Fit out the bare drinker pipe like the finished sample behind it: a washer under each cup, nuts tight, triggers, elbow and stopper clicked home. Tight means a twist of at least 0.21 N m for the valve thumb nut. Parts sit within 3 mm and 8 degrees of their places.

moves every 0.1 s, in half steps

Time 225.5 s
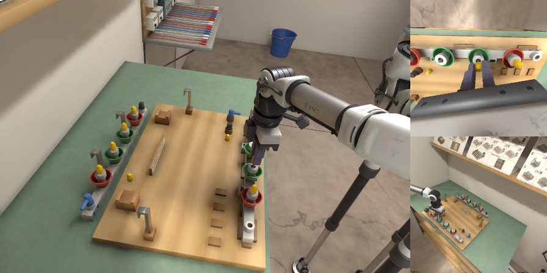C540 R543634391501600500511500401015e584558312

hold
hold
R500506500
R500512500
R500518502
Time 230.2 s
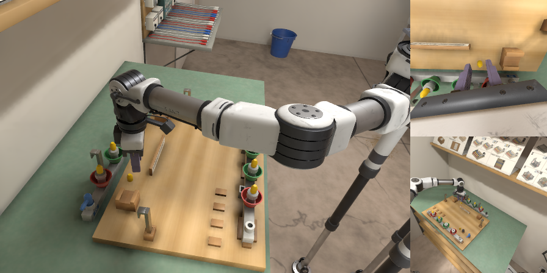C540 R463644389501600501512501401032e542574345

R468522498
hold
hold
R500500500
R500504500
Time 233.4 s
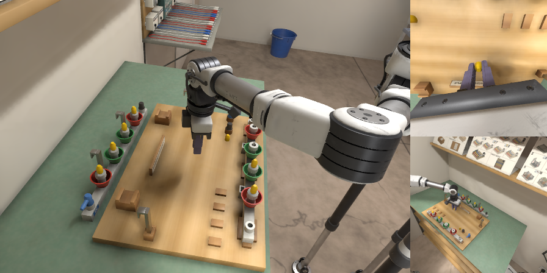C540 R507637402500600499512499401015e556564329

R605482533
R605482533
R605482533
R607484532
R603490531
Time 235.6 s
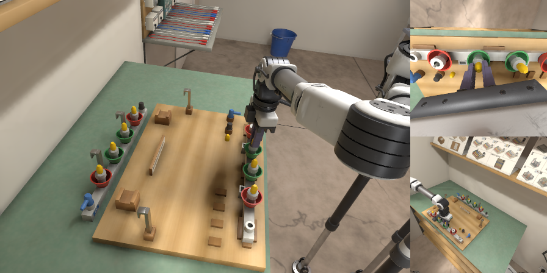C540 R546639413500600499511499401015e560559326

hold
hold
R500504500
R500492500
R500490500
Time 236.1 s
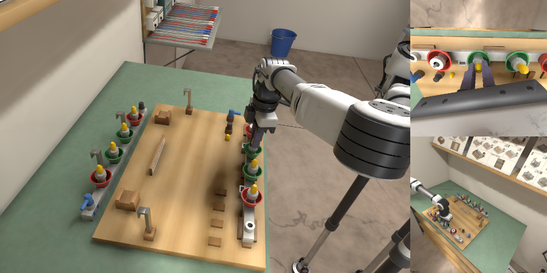C540 R546639413500600499512499401015e561559326

hold
hold
hold
R500502500
R500506500500500500510
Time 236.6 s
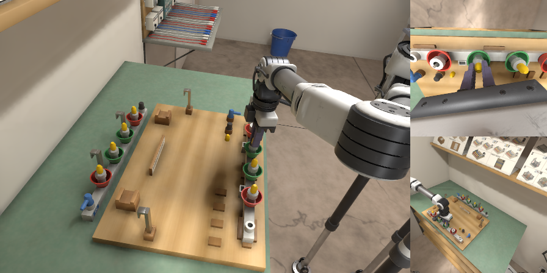C540 R546639413500600500512500401015e561559326

R500506500498500500508
hold
R500500500500500500500
hold
hold
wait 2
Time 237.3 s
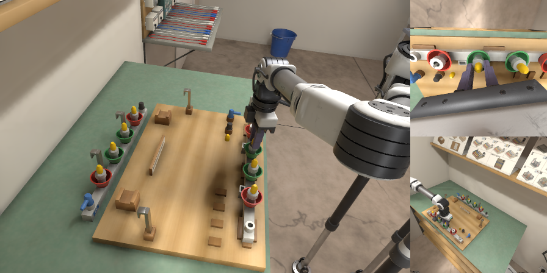C540 R546639413500600499512499401023e561559326

R500466500
R498438504500498500508
R488440519500488500500
R477466537500478500500
R462506558500466500500
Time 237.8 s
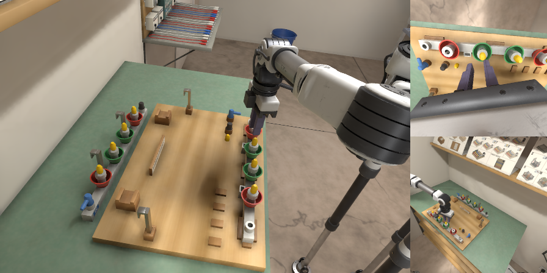C540 R544628417500600499520499402028e559553329

R453538571500458500500
R448558576500454500500
R451566572502456500500
R462566560502464500500
R475558541500474502500
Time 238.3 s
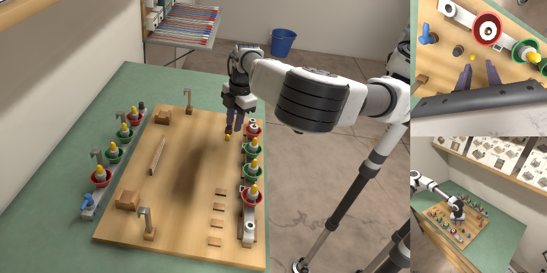C540 R532642435501600499555499416031e542559349

R487536521500486502500
R495512505
R498500500502500500500
hold
hold
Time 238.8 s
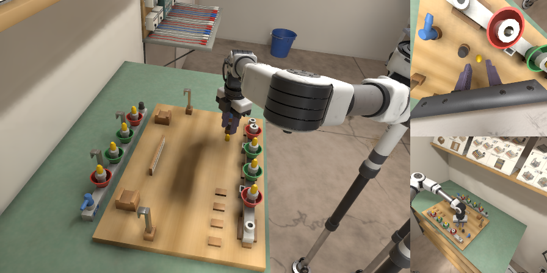C540 R530647437501600500560499420031e540562352

R502518500
R502534500
R502540500
R500536500
R500528500
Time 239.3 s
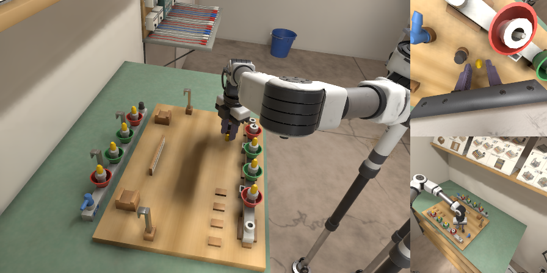C540 R530654437501600500560499420031e538566352

R500518500
R500510500
hold
R500500500
R500500500500500500477
hold
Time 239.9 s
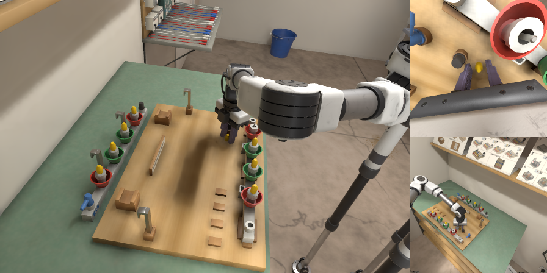C540 R530657438501600500560499420031e538567353

hold
hold
hold
hold
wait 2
R502466500
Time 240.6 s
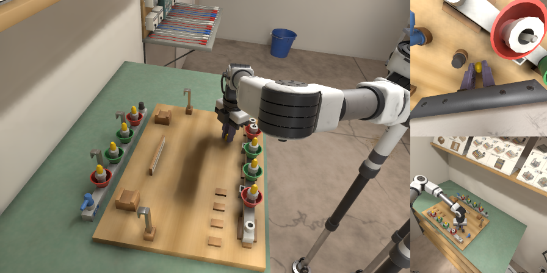C540 R530657438501600500560499420015e538567353

R506434499
R525416495
R547416494
R565424494
R576442491
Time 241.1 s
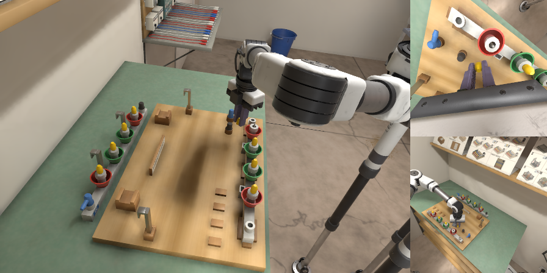C540 R539637436500600500560500420015e543555349

R566472492
R545496494
R523506497
hold
hold
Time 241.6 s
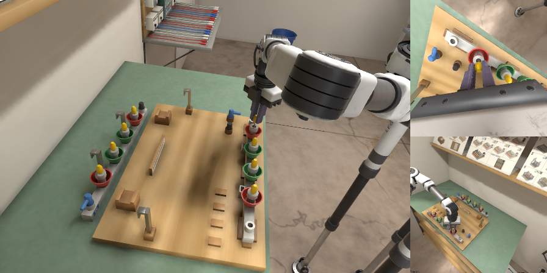C540 R549634435501600499560499420015e545552348

hold
R500506502
R502512502
R502518500
R500522498
R500522500
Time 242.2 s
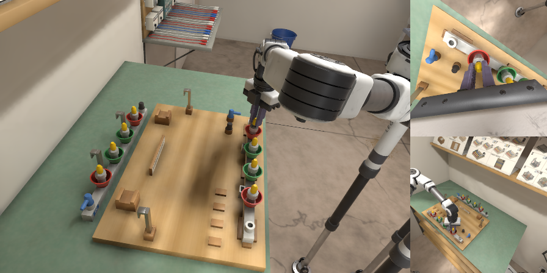C540 R549637435501600499560499420015e544554348

R500520500
R500518500
R500520500
R500522500
hold
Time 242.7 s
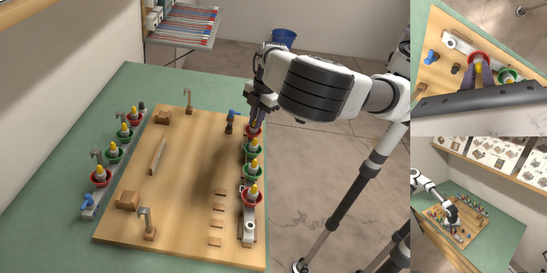C540 R549639435500600500560500420015e543554349

hold
hold
R500506500
R500494500
R500492500
hold
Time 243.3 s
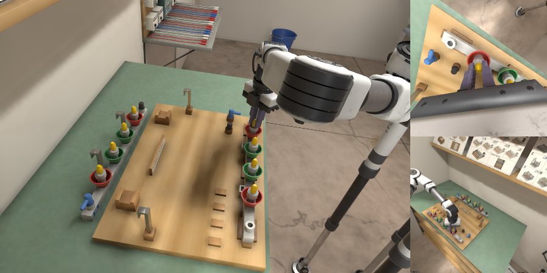C540 R549638435501600500560499420015e544554348

hold
hold
R500502500
R500506500500500500510
R500504500500500500508
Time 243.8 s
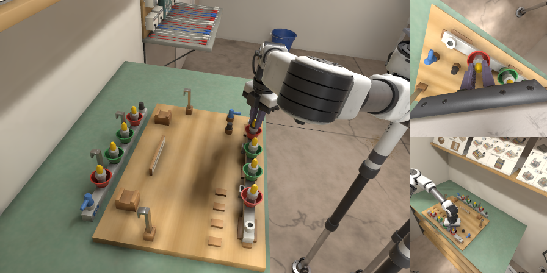C540 R549639435501600500560499420015e543555348

hold
hold
hold
hold
hold
hold
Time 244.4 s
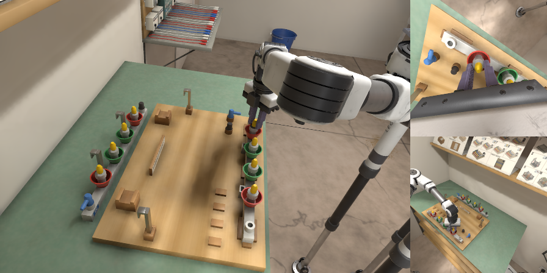C540 R549639435501600500560499420023e543555348

R499472504500494500510
R497448508500484500500
R492452515500464500500e503480506
R487470525500444500500e486514514
R482488532500428500500e479518526
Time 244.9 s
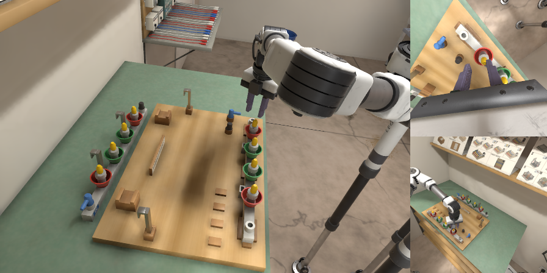C540 R547629439501600500582499442033e543552350

R481500536500420500500
R481506536500418500500
R481508538500416500500
R481512538500416500500
R481516538502416500500e479522538
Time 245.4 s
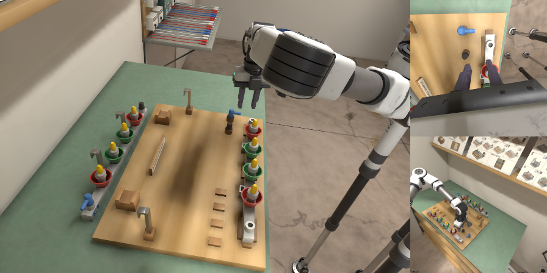C540 R542631449501600499599499515033e539551361

R481518536502416502500e478532531
R481518536500416502500
R481518538500416500500
R481520538500416500500
R481522536500416500500
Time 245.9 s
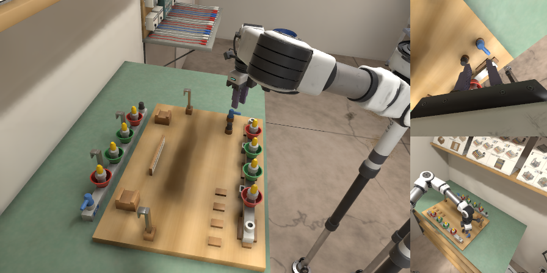C540 R537637459501600499560500580033e534554371

R481524536502418502500
R484528530502430502500
R487528525500446500500
R494520513500470500500
hold
